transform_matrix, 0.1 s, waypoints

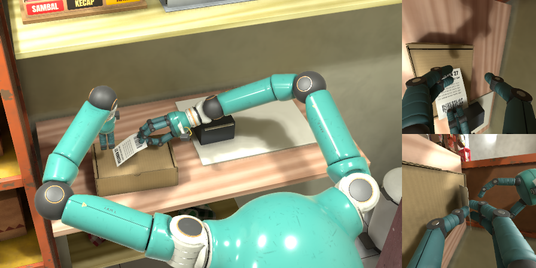R 540 214 1014, 3 95 -31, 1 31 95, 0, tips 0 -6 145, 12 6 147, -12 7 146. L 573 322 1042, 46 -5 -89, 88 -10 46, 58, tips 0 38 146, 12 -37 147, -12 -37 147. Base. Camera -741 518 2194, 70 -27 -66, -34 -94 2
right matrix: -0.999 0.012 0.032 0.540 0.034 0.313 0.949 0.214 0.001 0.950 -0.313 1.014; gripper: 0.000; thumb: 0.000 -0.006 0.145; index: 0.012 0.006 0.147; middle: -0.012 0.007 0.146
left matrix: 0.112 0.882 0.458 0.573 0.994 -0.099 -0.052 0.322 0.000 0.461 -0.888 1.042; gripper: 0.058; thumb: 0.000 0.038 0.146; index: 0.012 -0.037 0.147; middle: -0.012 -0.037 0.147
base: 0.000 0.000 0.000

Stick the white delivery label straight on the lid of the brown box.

right matrix: -0.999 0.013 0.035 0.540 0.037 0.312 0.949 0.213 0.002 0.950 -0.313 1.013; gripper: 0.001; thumb: 0.000 0.000 0.142; index: 0.012 -0.001 0.144; middle: -0.012 0.002 0.144
left matrix: 0.114 0.882 0.458 0.573 0.993 -0.100 -0.054 0.322 -0.002 0.461 -0.887 1.042; gripper: 0.057; index: 0.012 -0.038 0.147
